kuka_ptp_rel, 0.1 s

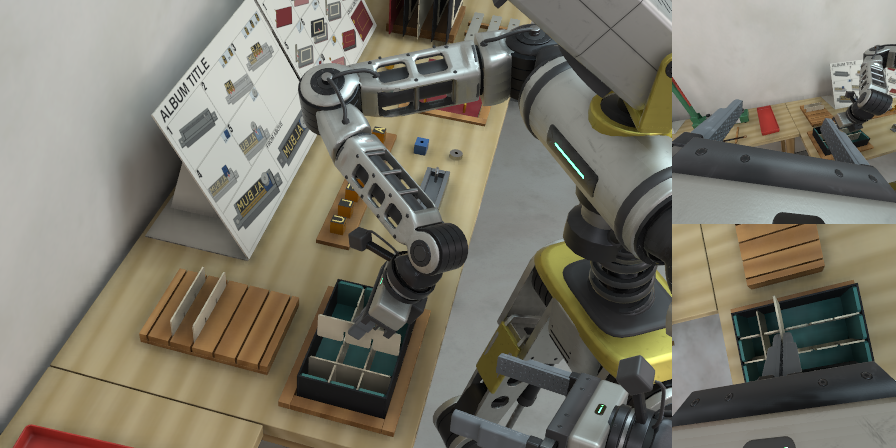R joints 82 14 -105 117 -122 100 141, 358 -53 90, 38 -26 -89, -56 -83 0, 1. L joints 6 29 47 132 -78 88 -40, 356 286 357, 67 -73 -14, -74 -62 -28, 110. Torso joints 450. Base. Camera 687 748 1051, -25 -71 -66, -95 31 4

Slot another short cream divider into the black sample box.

R: PTP_REL {A1 -0.79, A2 -0.06, A3 -0.79, A4 -0.68, A5 -1.08, A6 -0.68, A7 -0.03}
R: GRIP(0.0)
